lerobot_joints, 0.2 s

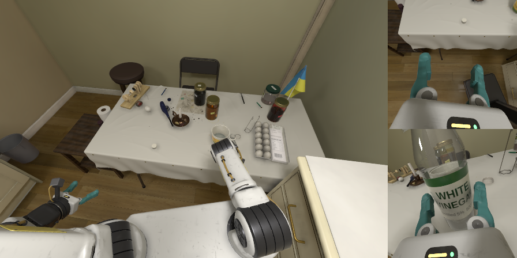R joints -5 100 -21 95 10 -105 -157, 481 -280 820, 100 0 5, 0 -100 0, 72. L joints 105 17 32 146 69 47 14, 274 362 1031, 75 -23 -62, -42 -89 -19, 72. Torso joints 731. Camera 18 -9 1628, 63 -8 -77, -13 -99 0
{"right_j1.pos": -5.5, "right_j2.pos": 99.8, "right_j3.pos": -20.7, "right_j4.pos": 95.2, "right_j5.pos": 9.7, "right_j6.pos": -104.9, "right_j7.pos": -157.2, "right_grip.pos": 100, "left_j1.pos": 105.1, "left_j2.pos": 16.8, "left_j3.pos": 31.7, "left_j4.pos": 146.1, "left_j5.pos": 69.0, "left_j6.pos": 47.2, "left_j7.pos": 13.6, "left_grip.pos": 100, "t1.pos": 730.7}

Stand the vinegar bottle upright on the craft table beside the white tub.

{"right_j1.pos": -7.0, "right_j2.pos": 100.7, "right_j3.pos": -21.5, "right_j4.pos": 96.3, "right_j5.pos": 11.7, "right_j6.pos": -106.0, "right_j7.pos": -155.7, "right_grip.pos": 100, "left_j1.pos": 105.1, "left_j2.pos": 17.3, "left_j3.pos": 31.6, "left_j4.pos": 146.1, "left_j5.pos": 69.1, "left_j6.pos": 46.8, "left_j7.pos": 13.2, "left_grip.pos": 100, "t1.pos": 732.6}
